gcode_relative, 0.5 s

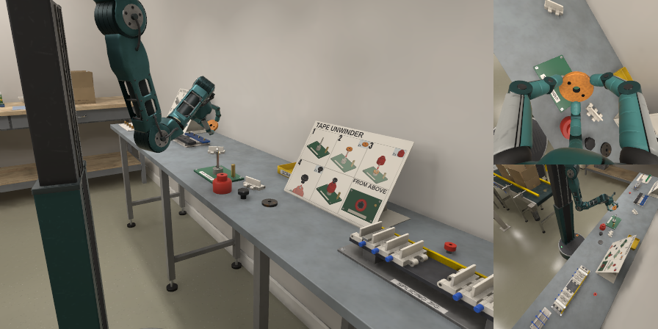R 393 329 239, 48 51 -71, 73 -69 0, 50, tips 0 -32 152, 30 17 152, -29 17 152. Base. Camera 56 -1075 517, 32 90 -30, 94 -33 0

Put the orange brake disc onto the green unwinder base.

G91 G1 X12.9 Y15.5 Z-22.6 A-9.8 B11.3 C-6.3 S35.5
M100 (index) 1.0 0.0 0.0
